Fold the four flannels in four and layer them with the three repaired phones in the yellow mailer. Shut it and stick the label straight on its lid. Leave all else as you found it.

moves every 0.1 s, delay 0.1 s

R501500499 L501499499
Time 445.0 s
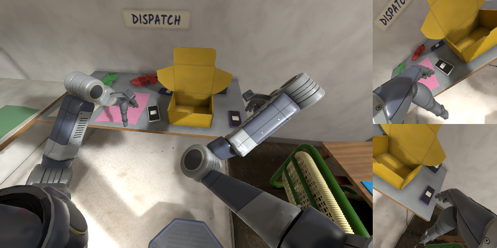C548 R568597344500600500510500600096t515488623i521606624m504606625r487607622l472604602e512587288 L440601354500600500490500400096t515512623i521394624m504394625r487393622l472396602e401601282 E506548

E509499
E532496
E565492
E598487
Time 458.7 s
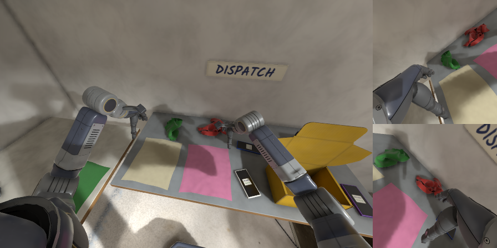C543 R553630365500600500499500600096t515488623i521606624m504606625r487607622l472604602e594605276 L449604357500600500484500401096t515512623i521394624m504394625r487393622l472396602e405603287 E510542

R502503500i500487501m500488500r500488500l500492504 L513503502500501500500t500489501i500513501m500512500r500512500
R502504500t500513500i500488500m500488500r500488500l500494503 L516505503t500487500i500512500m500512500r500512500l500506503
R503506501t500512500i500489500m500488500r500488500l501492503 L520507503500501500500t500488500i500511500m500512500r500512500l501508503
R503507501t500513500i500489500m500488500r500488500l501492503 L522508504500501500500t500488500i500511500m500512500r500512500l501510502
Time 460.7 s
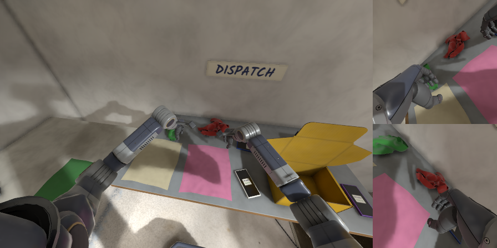C543 R558647369500600500499500600030t515524624i521569625m504570625r488570622l472572609e592611272 L493632371499600500472499404030t515476624i521431625m504431625r488430622l473428609e428608300 E510542

R502508501 L515518506501501499500
R501508501 L515518506500502499500
R501509500 L513519506500502500500
R501509500 L512519506
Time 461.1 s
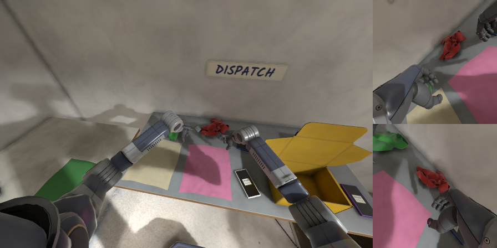C543 R559652370500600500499500600030t515524624i521569625m504570626r488570622l472572609e591611272 L500641374500600499470499405030t515476624i521431625m504431625r488430622l473428609e432609301 E510542

R501508500e501499501 L512521505501501500500
R501508500 L511521505
R502507500 L509521505500501500500
R500507500 L508519505500501500500
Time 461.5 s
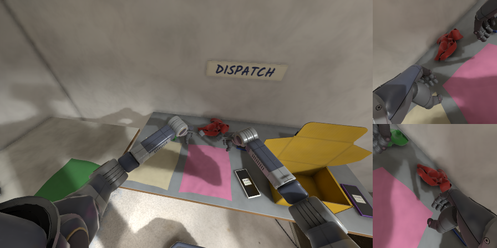C543 R559655370500600500499500600030t515524624i521569625m504570626r488570622l472572609e591611272 L504649377500600500469500405030t515476624i521431625m504431625r488430622l473428609e435610301 E510542

R500506500 L507517504
R500505499 L505515503501501500500
R500503499 L503511502
R500502499 L503508500
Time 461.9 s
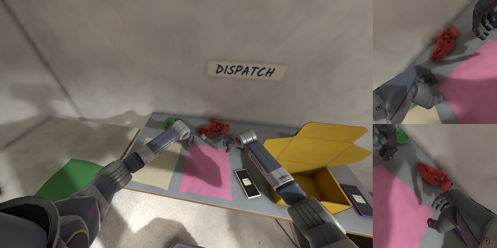C543 R560658370500600500499500600030t515524624i521569625m504570626r488570622l472572609e591612271 L507657379499600500467500405030t515476624i521431625m504431625r488430622l473428609e439611301 E510542

R500501499
hold
L499499500
hold
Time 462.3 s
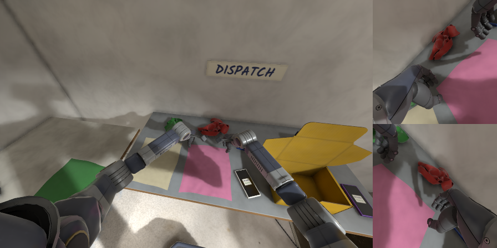C543 R560658370500600500499500600030t515524624i521569625m504570626r488570622l472572609e590612271 L507658379500600500467500405030t515476624i521431625m504431625r488430622l473428609e440611301 E510542

R500500499 L500500499
R500503499 L500502499
R500506499 L500506499e500498502
R499508499 L500508499
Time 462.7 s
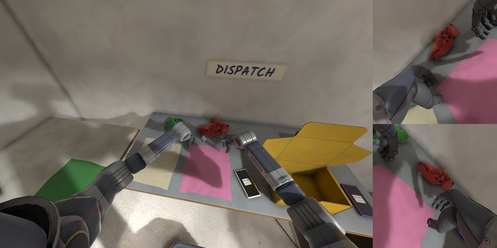C543 R560659370500600500499500600030t515524624i521569625m504570626r488570622l472572609e590613271 L507659379500600500467500405030t515476624i521431625m504431625r488430622l473428609e440611301 E510542

R499509499 L499509499
R500509499 L500509498
R500509499 L500509499
R500508500 L500508499
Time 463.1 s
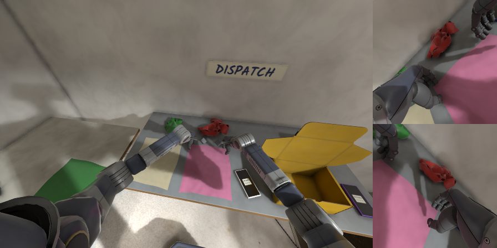C543 R560664371500600500499500600030t515524624i521569625m504570626r488570622l472572609e589614271 L507664379500600500467500405030t515476624i521431625m504431625r488430622l473428609e440612301 E510542

R500506500 L500507499
R500503499 L500504499
hold
hold
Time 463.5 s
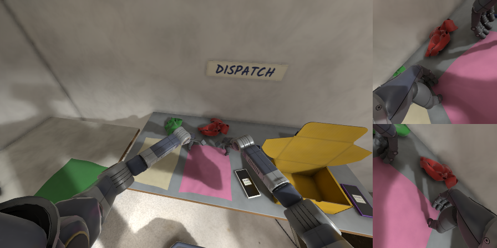C543 R560666371500600500499500600030t515524624i521569625m504570626r488570622l472572609e589614271 L508666379500600500467500405030t515476624i521431625m504431625r488430622l473428609e441612300 E510542

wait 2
Rm500499499 L500499498
hold
L499499498
hold
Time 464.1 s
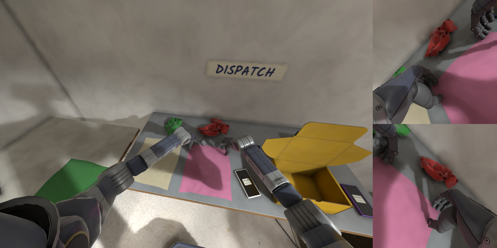C543 R560666371500600500499500600030t515524624i521569625m504569625r488570622l472572609e589614271 L508666379500600500467500405030t515476624i521431625m504431625r488430622l473428609e441612300 E510542

Rm500501501
L500499499
R499500499
R499501499 L500501499
R500502499
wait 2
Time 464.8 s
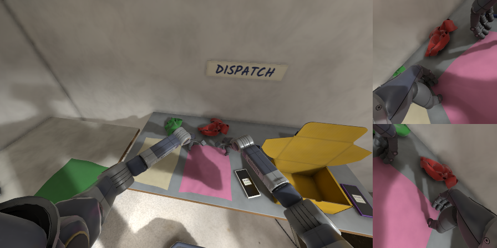C543 R560666371500600500499500600030t515524624i521569625m504569625r488570622l472572609e589614271 L508666379500600500467500405030t515476624i521431625m504431625r488430622l473428609e441612300 E510542

hold
Rm500501500
Rt500504500i500498500m500496500r500496500l500496500 Lt500495500i500504500m500504500r500504500l500504500
Rt500505500i500497500m500495500r500495500l500495500 Li500505500m500505500r500505500l500505500
Rr500495500l500495500 Lt500495500i500505500r500505500l500505500
Rt500505500i500497501m500495500r500495500l500495500 Lt500495500i500506500m500505500r500505500l500505500
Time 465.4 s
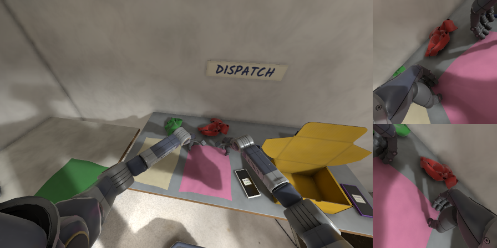C543 R560666371500600500499500600026t515526624i521568625m504566625r488567622l472569609e589614271 L508666379500600500467500405024t515473625i521434626m504433625r488433622l473431609e441612300 E510542

Rt500505500i500497501m500495500r500495500l500495500 Lt500496500i500506500m500505500r500505500l500505500
Rt500505500i500496500m500495500r500495500l500495500 Lt500496500i500506500m500505500r500505500l500505500
Rt500505500i500494500m500495500r500495500l500495500 Lt500495500i500507500m500505500r500505500l500505500
Rt500505500i500494500m500495500r500495500l500495500 Lt500495500i500507500m500505500r500505500l500505500
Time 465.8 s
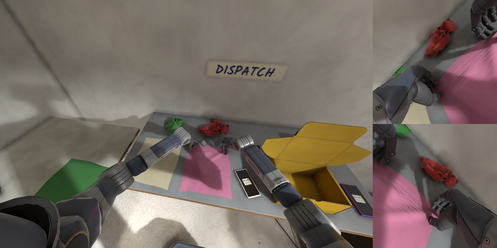C543 R560666371500600500499500600017t515530625i521564626m504561625r488561622l472563609e589614271 L508666379500600500467500405014t515468625i521439626m504439625r488439622l472437609e441612300 E510542

Rt500506500i500494500m500495500r500495500l500495500 L499501499t500495500i500507499m500505500r500505500l500505500
Rt500506500i500493500m500495500r500495500l500495500 Lt500495500i500508499m500505500r500505500l500505500
Rt500506500i500493500m500495500r500494500l501495500 Lt500494500i500508499m500505500r500505500l500505500
Rt500506500i500493500m500495500r500494500l501495500 Lt500494499m500505500r500506500l500505500
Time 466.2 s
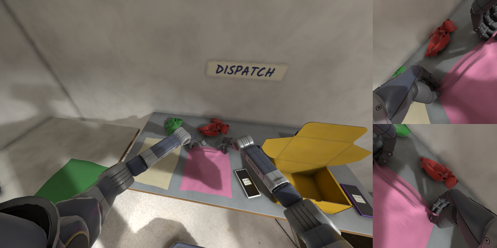C543 R560666371500600500499500600006t515536625i521558626m504555626r488555622l472557609e589614271 L508666379500600500467500405003t515464625i521445626m504445625r488445622l472443609e441612300 E510542

Rt500507500i500492499m500494500r500494500l500495500 Lt500491499i499506498m500505500r500506500l500506500
Rt500508499i500492498m500494499l500495500 Lt500497499i499503499m500506500
Rt501512496i499492497m500496498 Lt502480493i498511496m500504498
Rt503530487i498482493m501491495 Lt504464482i497521490m501509494
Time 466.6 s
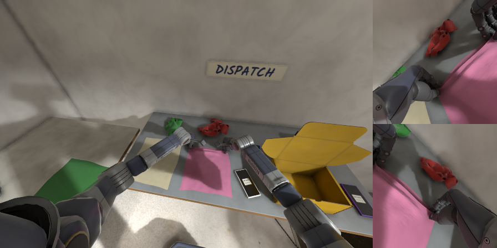C542 R560666371500600500499500600000t515538626i522553626m504551627r487548622l472551609e589614271 L508666379500600500467500405000t515462626i522448626m504450626r487452622l472450609e441612301 E510542

Rt506545474i496474487m501487492 Lt507452471i497528486m501512492
Rt507548470i498471485m501485491 Li497528485
Lt506455471m501511493
Li496528485
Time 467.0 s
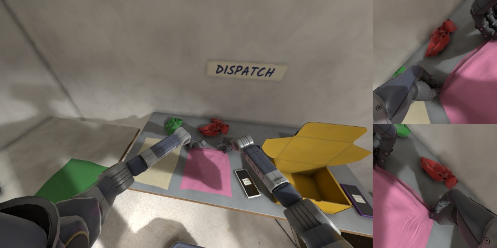C542 R560666371500600500499500600000t515540625i520551626m507552626r488547622l472549609e589614271 L508666379500600500467500405000t515459625i522448626m506451625r488453622l472451609e441612301 E510542

Ri497474486 Lt507455471m500512493
Rm500485492 Lt507455472i496529485
R501503498
hold
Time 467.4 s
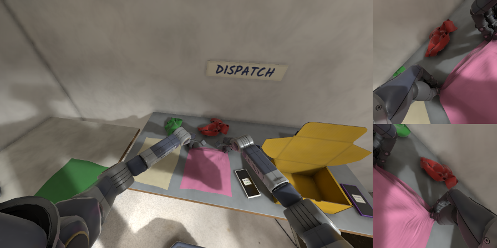C542 R559666371500600500498500600000t514541625i521550625m504551626r488547622l472549609e588614271 L508666379500600500467500405000t515458625i522448626m503452624r488453622l472451609e441612301 E510542

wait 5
L499503500
hold
hold
R501500497 L498499498
R501495495t508545472 L498494496
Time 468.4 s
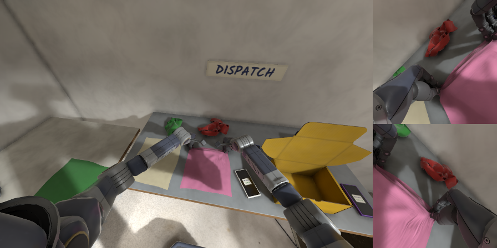C542 R559666371500600500498500600000t514541625i521550625m503550626r488547622l472549609e588614271 L508666379500600500467500406000t515458625i522448626m503452625r488453622l472451609e441612301 E510542

R500489493 L498488494500500500500
R499483491 L497483492
R499482489 L497482490
R499483488e506498495 L497483488
